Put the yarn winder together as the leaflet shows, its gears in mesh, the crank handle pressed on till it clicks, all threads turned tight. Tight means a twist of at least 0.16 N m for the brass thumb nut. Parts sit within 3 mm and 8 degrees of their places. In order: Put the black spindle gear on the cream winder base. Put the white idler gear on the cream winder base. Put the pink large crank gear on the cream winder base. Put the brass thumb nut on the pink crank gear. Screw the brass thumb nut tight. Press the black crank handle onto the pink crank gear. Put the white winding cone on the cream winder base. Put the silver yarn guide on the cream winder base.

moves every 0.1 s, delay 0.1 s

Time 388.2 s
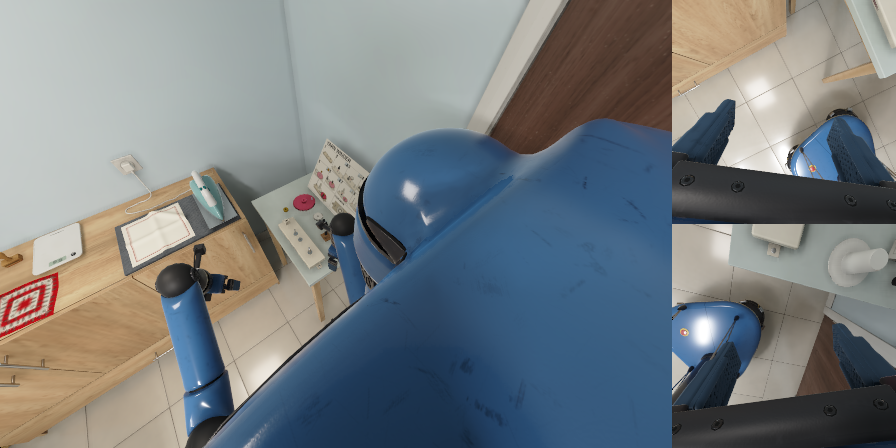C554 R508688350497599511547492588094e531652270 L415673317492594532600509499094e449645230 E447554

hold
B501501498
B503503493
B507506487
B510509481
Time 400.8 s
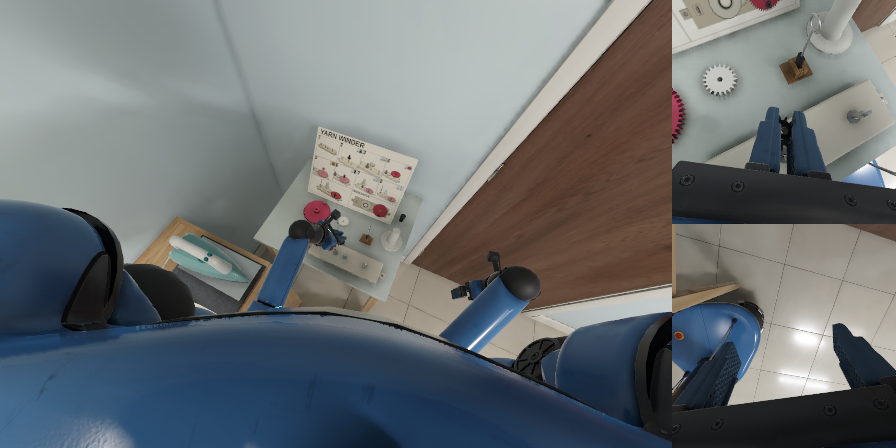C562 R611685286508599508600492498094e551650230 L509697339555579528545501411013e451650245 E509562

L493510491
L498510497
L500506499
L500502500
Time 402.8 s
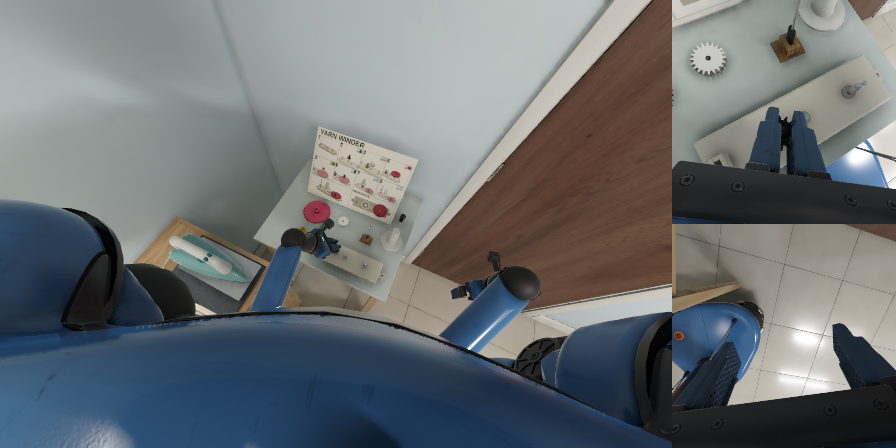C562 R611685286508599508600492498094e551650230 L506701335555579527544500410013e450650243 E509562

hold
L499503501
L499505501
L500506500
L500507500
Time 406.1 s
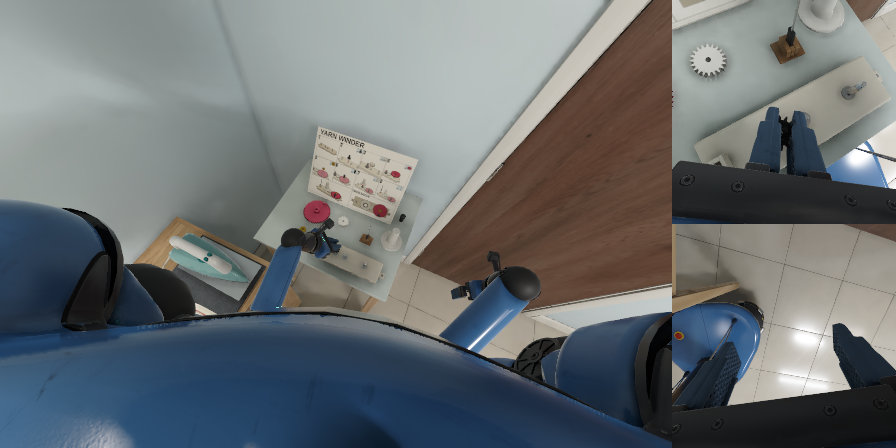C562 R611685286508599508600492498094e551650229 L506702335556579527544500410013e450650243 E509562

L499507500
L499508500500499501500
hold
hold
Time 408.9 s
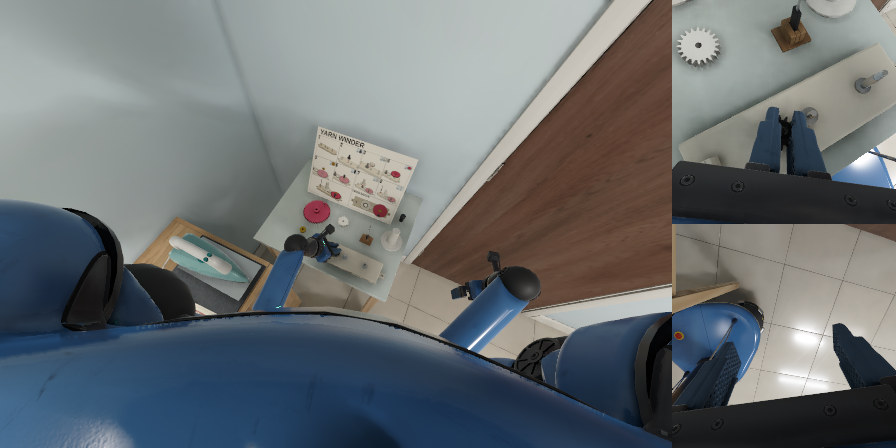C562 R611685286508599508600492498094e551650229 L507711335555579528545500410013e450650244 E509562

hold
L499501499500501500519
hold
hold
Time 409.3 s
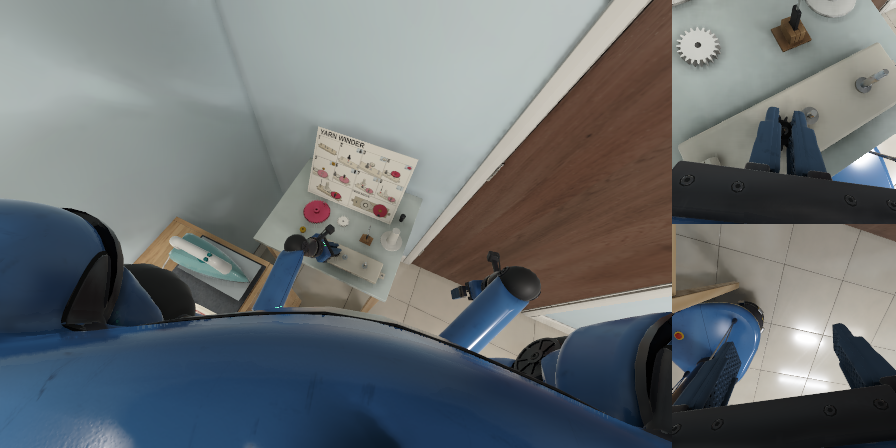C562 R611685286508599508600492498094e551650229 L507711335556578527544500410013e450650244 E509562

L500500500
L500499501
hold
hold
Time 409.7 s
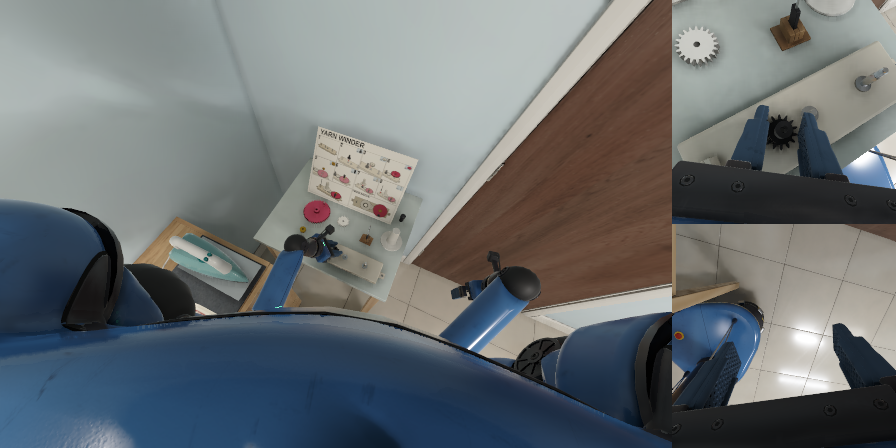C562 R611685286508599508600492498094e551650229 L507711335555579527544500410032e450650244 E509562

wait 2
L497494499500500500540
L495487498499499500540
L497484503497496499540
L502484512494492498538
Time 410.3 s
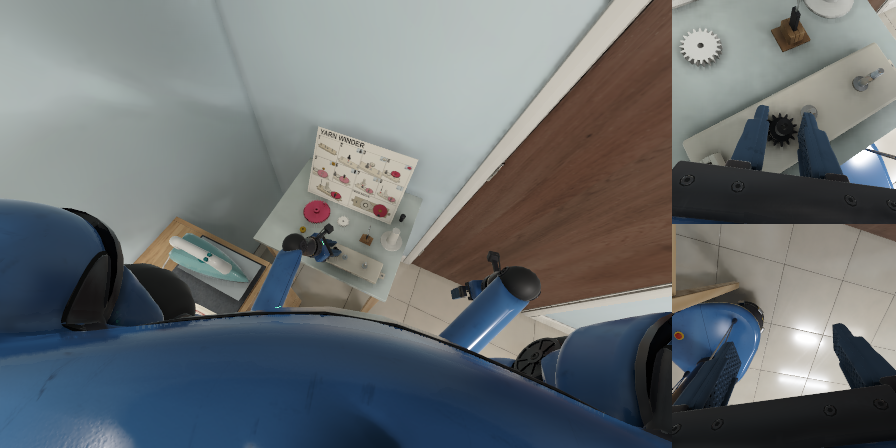C562 R611685286508599508600492498094e551650229 L505707335555579527545499411043e450650243 E509562

L511494525493490498500
L518505536493490498500
L516511542496492499500
L511512543500496500500
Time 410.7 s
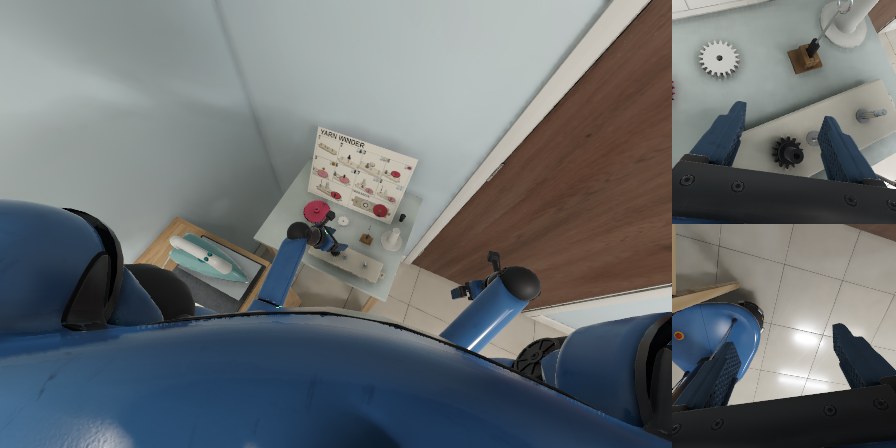C562 R611685286508599508600492498094e551650230 L511706348554580527557489419074e455651258 E509562

L506512542503500501500
L501511538505502502500
L499509532506503503500
L498507525506503502500
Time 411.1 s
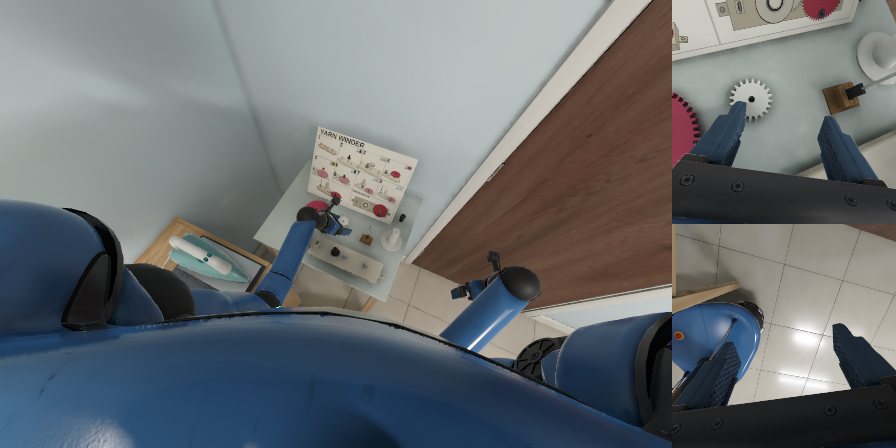C562 R611685286508599508600492498094e551650229 L513712367552579531557495418074e460649274 E509562

L498504517504502502500
L498503511503502501500
L499501505
hold
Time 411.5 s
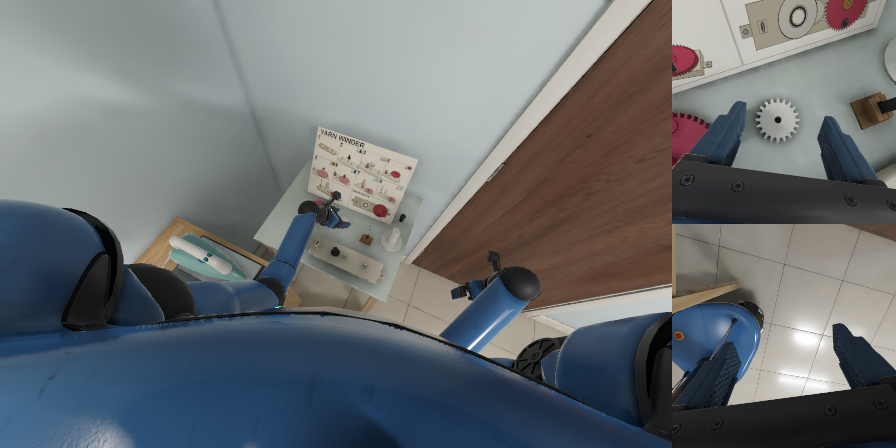C562 R611685286508599508600492498094e551650229 L512714372552578533554500416074e460648278 E509562

L500500500
hold
hold
L502505501
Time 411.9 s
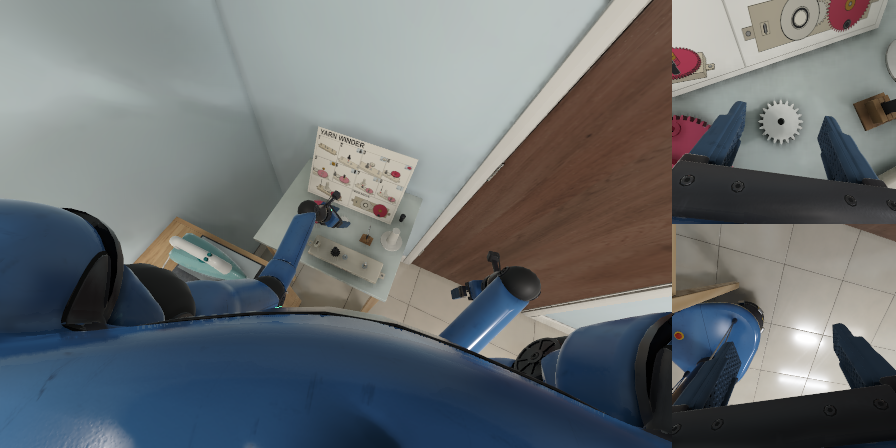C562 R611685286508599508600492498094e551650230 L512714373552578533554500416074e461648279 E509562

L503512502
L504515502
L505515503
L504512502
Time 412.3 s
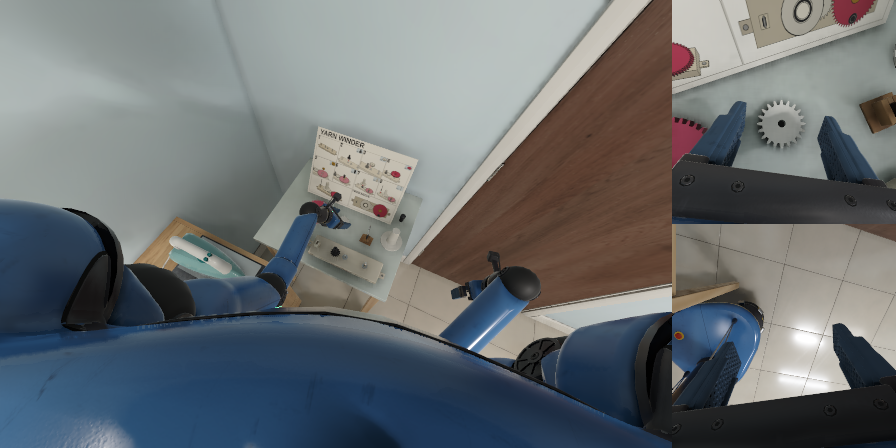C562 R611685286508599508600492498094e551650229 L514720374552578533554500416074e462646282 E509562

L502509502
L501504501
hold
hold
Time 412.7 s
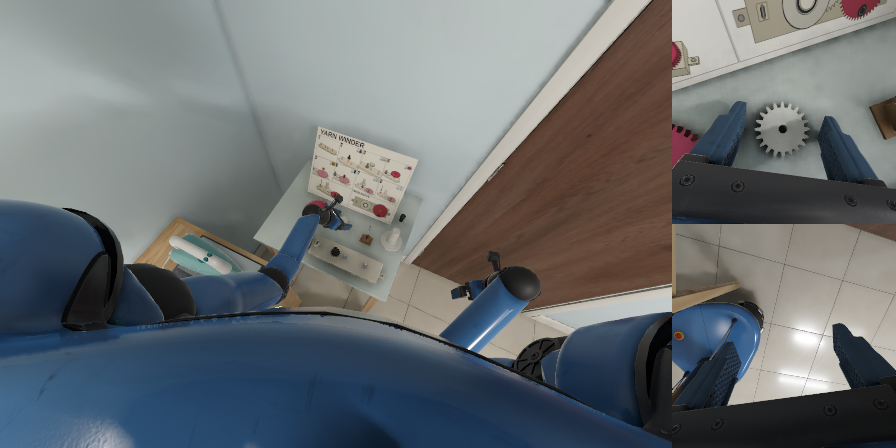C562 R611685286508599508600492498094e551650229 L515722374552579533554500416074e463646284 E509562

hold
L500500500500500501460
L500500500500500501460
L500500500500500500460
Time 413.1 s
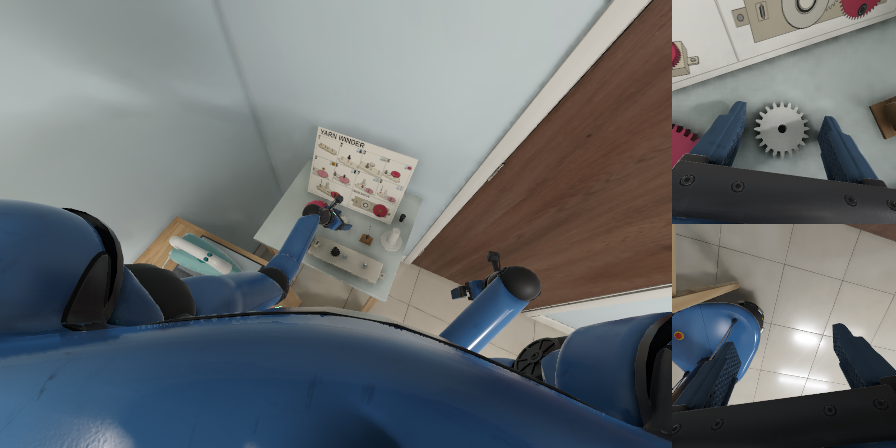C562 R611685286508599508600492498094e551650229 L515722374552579533554500416074e463646284 E509562

hold
L500500500500500500460
L500499500500500500490
L500499500500500500490
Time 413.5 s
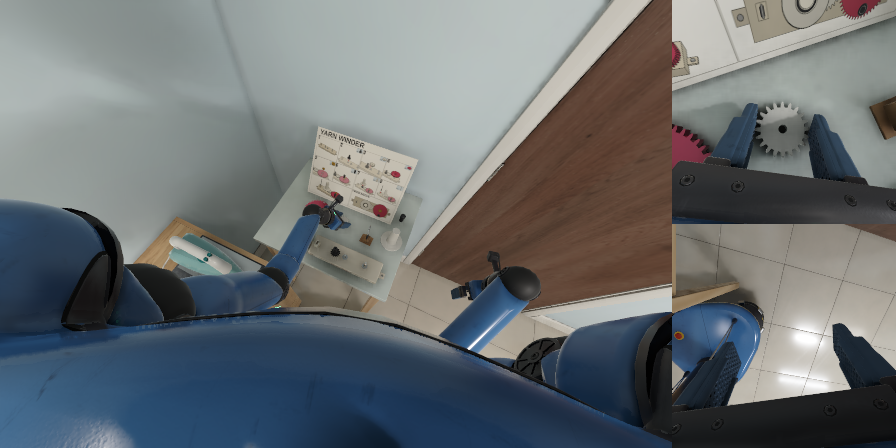C562 R611685286508599508600492498094e551650229 L515722374552579533554500416053e463646284 E509562

L500500500500500500490
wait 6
L500492499
L500484498500501500500
L500479489500506501500
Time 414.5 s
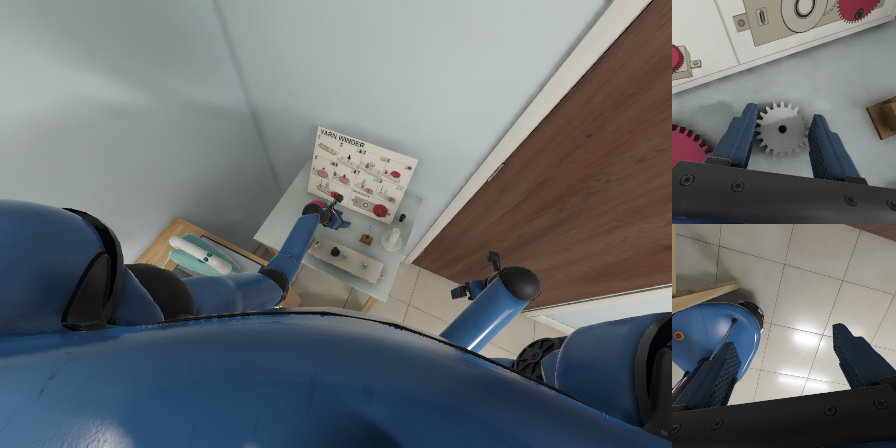C562 R611685286508599508600492498094e551650229 L515719374552579533554500416053e462646282 E509562

L501477480499511502500
L501483470499516503500
L501489462499521503500
L502492459498523502500
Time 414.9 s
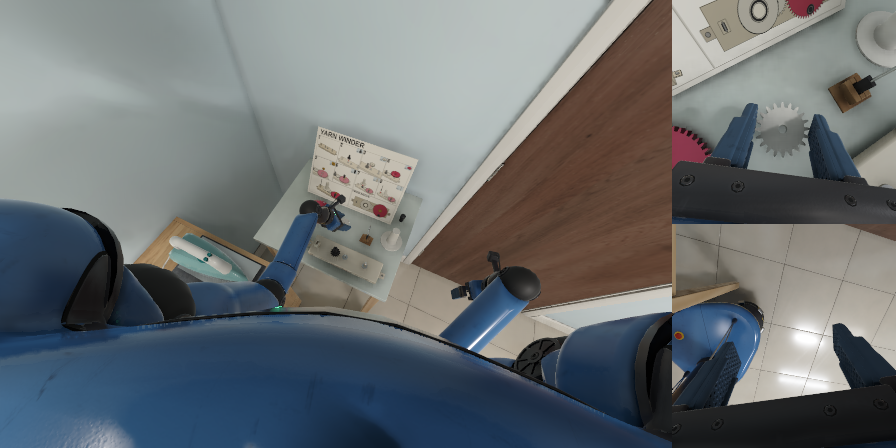C562 R611685286508599508600492498094e551650230 L515711359555582517528501404053e460649274 E509562

L502492459498523501500
L502491459499523500500
L501491459499523499500
L501492460499522497500
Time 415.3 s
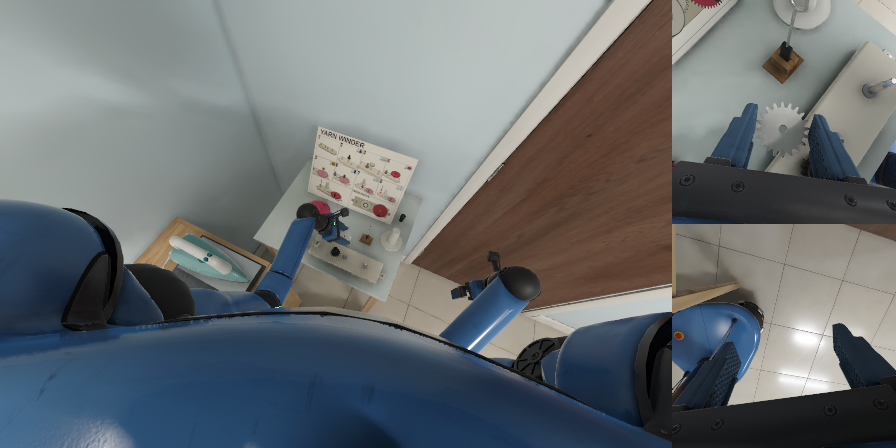C562 R611685286508599508600492498094e551650229 L516707341558582497495500400053e458650268 E509562

L501493462499521496500
L501500470499517497500
L501508479499512497500
L501511489499506498500
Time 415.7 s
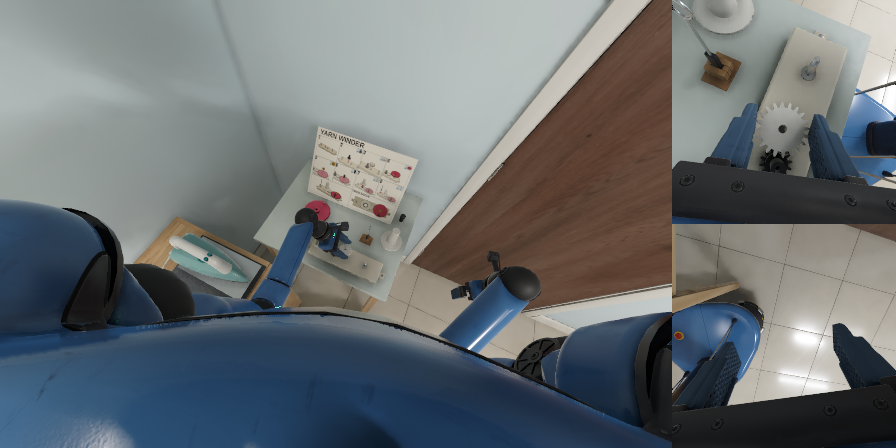C562 R611685286508599508600492498094e551650230 L516708329559579483473500404053e457650264 E509562

L500511496
L500506499500501500500
hold
hold
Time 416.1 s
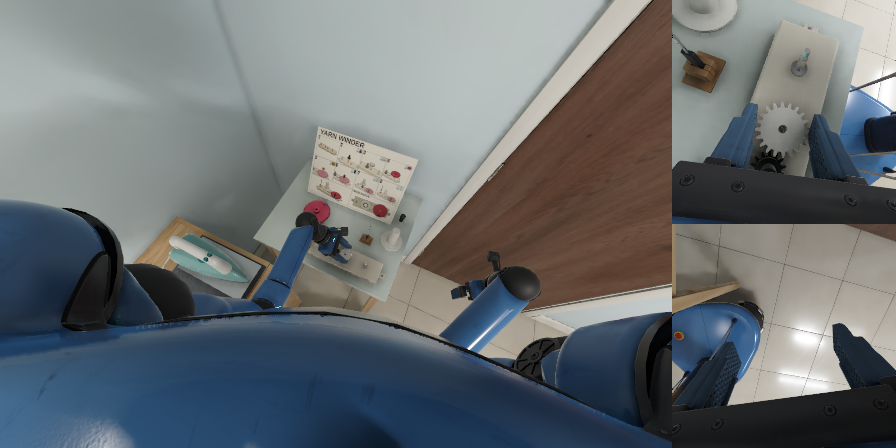C562 R611685286508599508600492498094e551650229 L516710329559579482472500404053e457650264 E509562

L500500500
hold
L500503501
L500506501501499500500
L500508500
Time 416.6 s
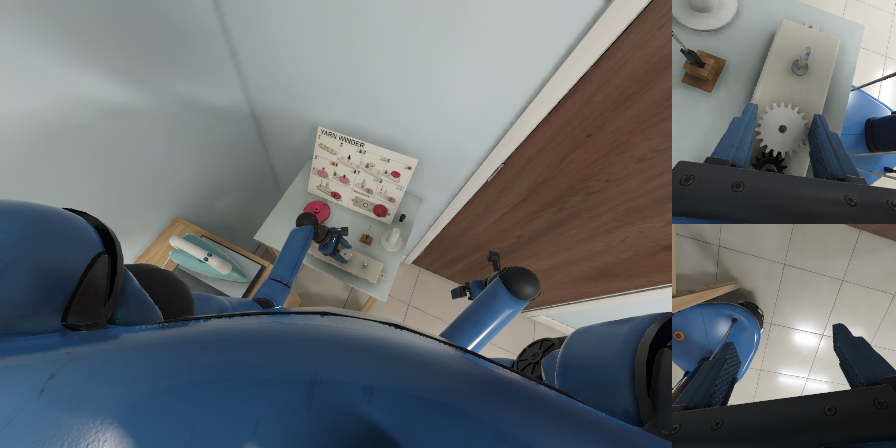C562 R611685286508599508600492498094e551650229 L516712329559579483472500404053e457650264 E509562

L500509499
L500508500
L500508500
hold
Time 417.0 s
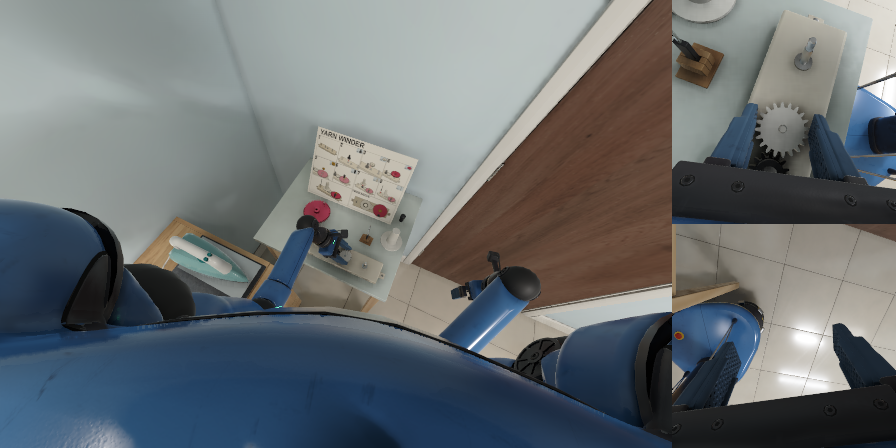C562 R611685286508599508600492498094e551650229 L516716329559579483472500404053e457650265 E509562

L500501500
hold
hold
L500500500500500500511
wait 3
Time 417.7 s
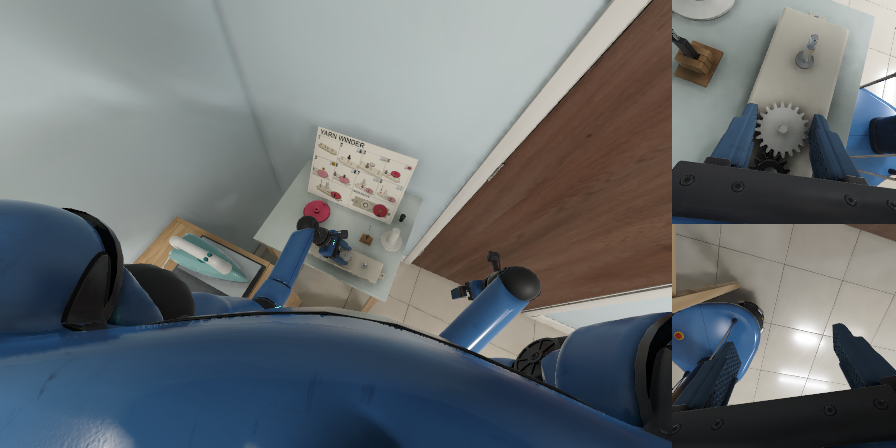C562 R611685286508599508600492498094e551650229 L516716329559579483472500404063e457650265 E509562

hold
hold
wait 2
L498492501
L495485502501502501500
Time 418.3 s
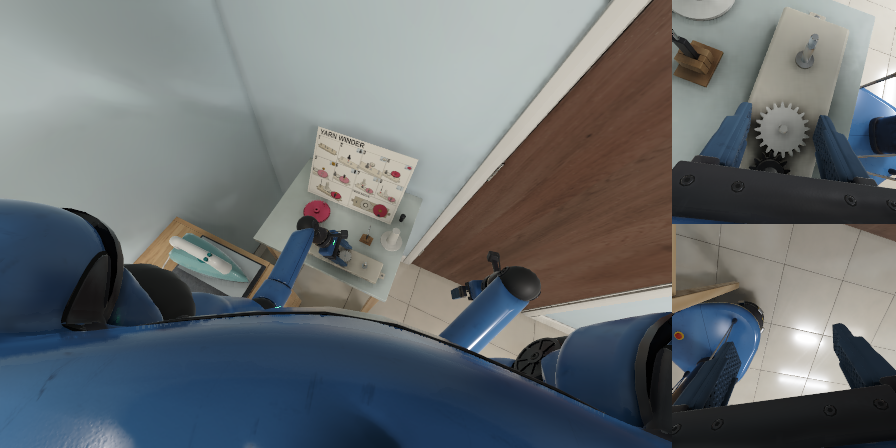C562 R611685286508599508600492498094e551650229 L516715329559579483472501404064e457650265 E509562

L491481504507507501500
L488480507513513501500
L488487508519519502500
L489495510523524503500
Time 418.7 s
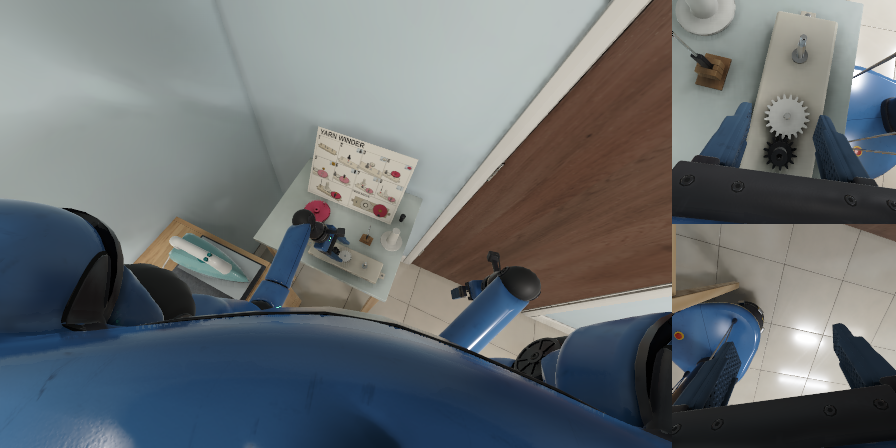C562 R611685286508599508600492498094e551650230 L511707332555583488455517413064e456650263 E509562

L490499510523526504500
L491499510523527504500
L491499510522527505500
L490499510521527506500
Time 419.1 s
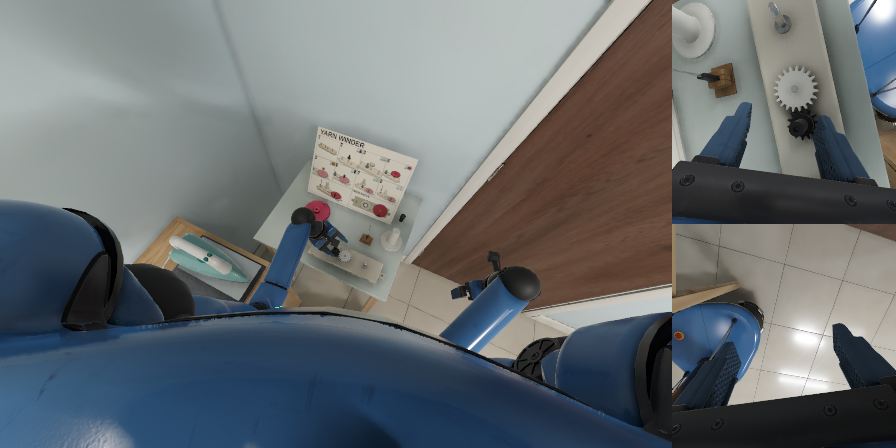C562 R611685286508599508600492498094e551650229 L507707337546589498423539449064e456650261 E509562

L490499510521528507500
L490499510520528508500
L490499511519528509500
L491499512519528510500
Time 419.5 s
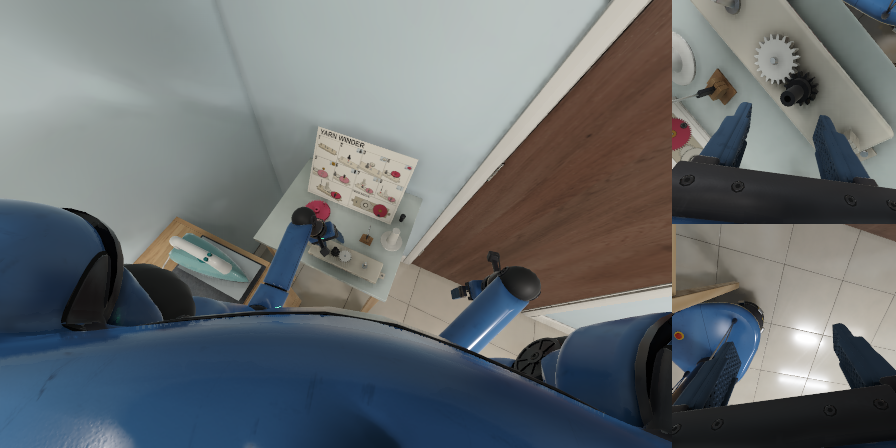C562 R611685286508599508600492498094e551650230 L502706342535593510406535505064e456651261 E509562

L491499512518529511500
L491499512517529512500
L491500513516528512500
L491500513515528513500
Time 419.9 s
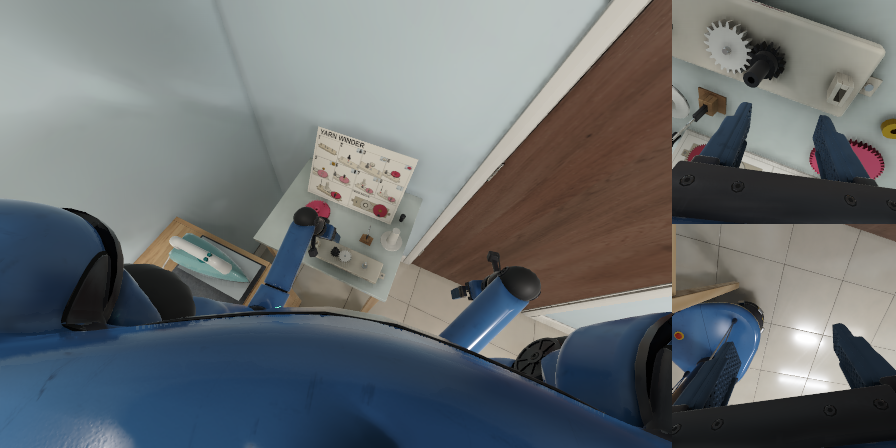C562 R611685286508599508600492498094e551650229 L498706348525595521415510552064e456651260 E509562

L492500514514529515500
L492500515513529516500
L492501515512528516500
L492502515512528517500
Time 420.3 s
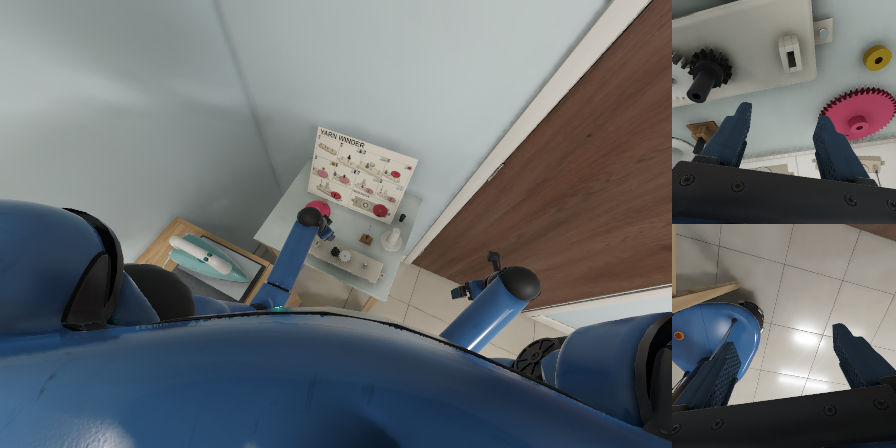C562 R611685286508599508600492498094e551650229 L494707353514594530442483580064e456650262 E509562

L493502516511528518500
L493501517510527518500
L493502517509527519500
L494502518508527520500
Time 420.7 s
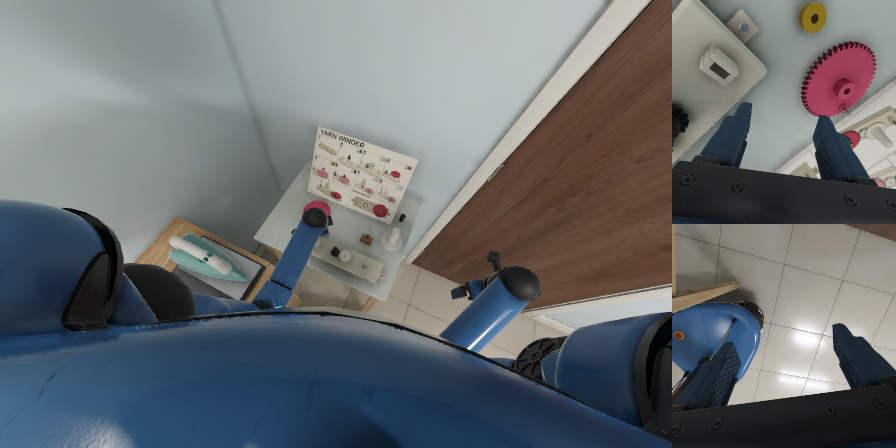C562 R611685286508599508600492498094e551650230 L491708361503591541488460591064e458650264 E509562

L494502518507526521500
L493503518507526522500
L494503519506525523500
L494502519505525523500
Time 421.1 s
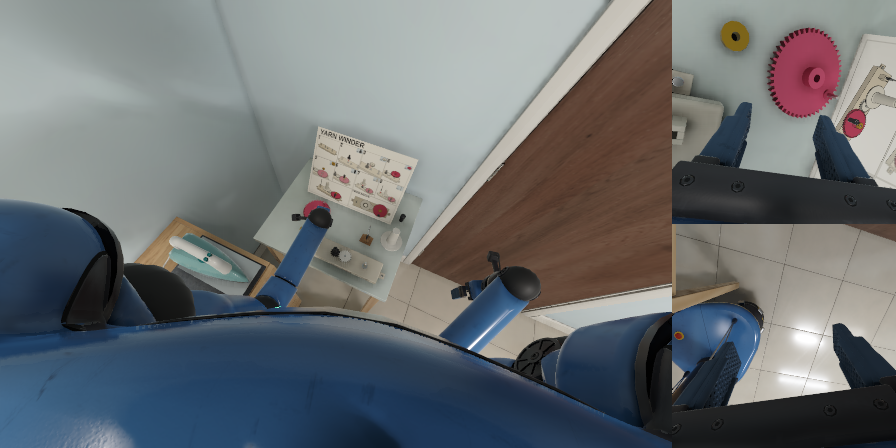C562 R611685286508599508600492498094e551650229 L488709371490585552545457579064e460650268 E509562

L494502519504524524500
L494502519503523525500
L495502518502522524500
L495502517502520523500
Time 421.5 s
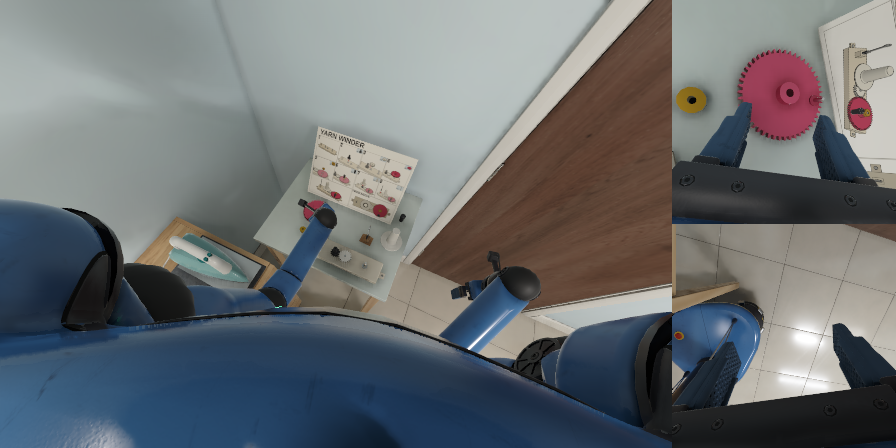C562 R611685286508599508600492498094e551650229 L485710379480577561581479554064e462649273 E509562

L495502513501517520500
L497501511500513516500
L498501507500509512500
L499500505500505507500
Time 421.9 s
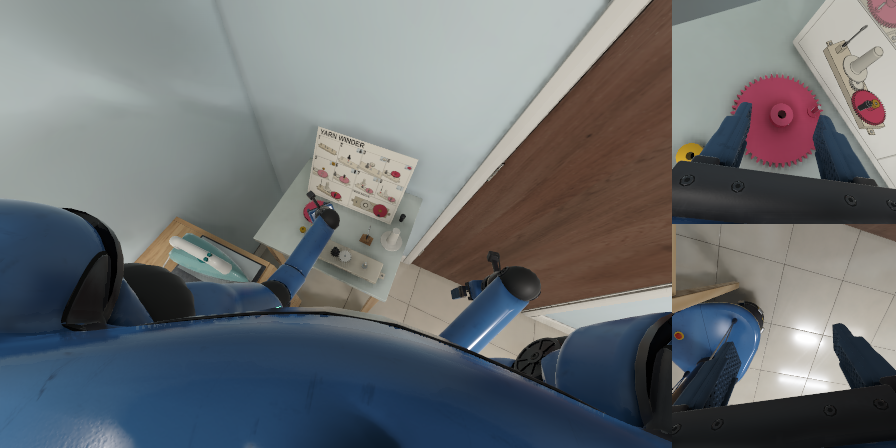C562 R611685286508599508600492498094e551650229 L484711383474571565592499538064e464648276 E509562

L499499502500502503500
hold
hold
L500500500
L500500500500500500482
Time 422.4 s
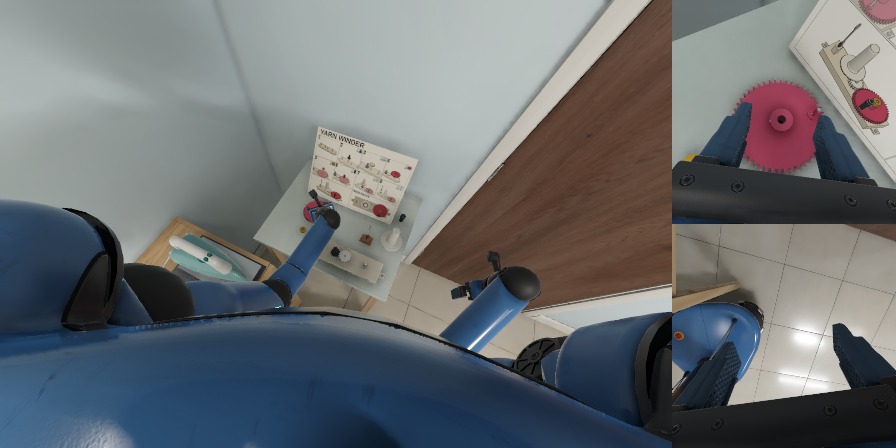C562 R611685286508599508600492498094e551650229 L484711384474571565593500537064e465648277 E509562

L500500500
hold
hold
hold
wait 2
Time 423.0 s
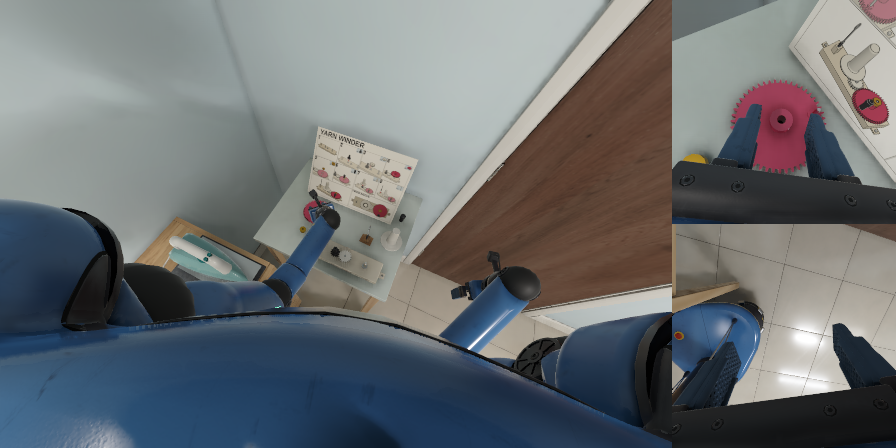C562 R611685286508599508600492498094e551650229 L484711384474571565593500537046e465648277 E509562

hold
L500501500
L499506503
L497511506
L497514508
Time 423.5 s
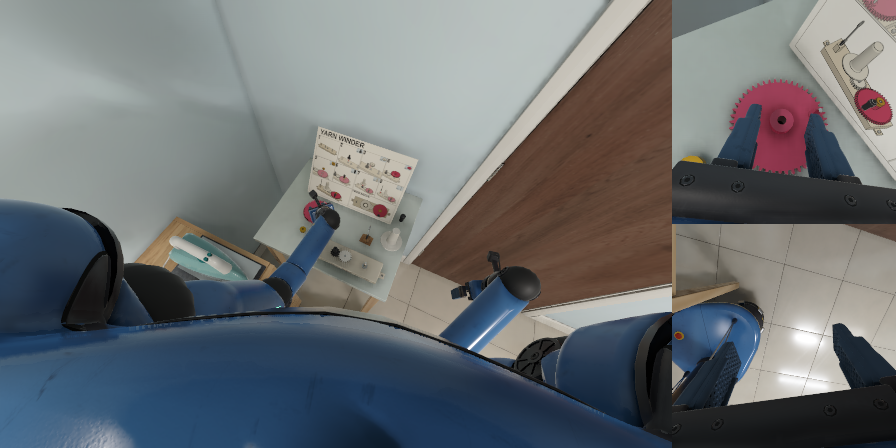C562 R611685286508599508600492498094e551650230 L483715385473571565593500537046e465647279 E509562

L497515509
L497513507
L498509505
L499505502
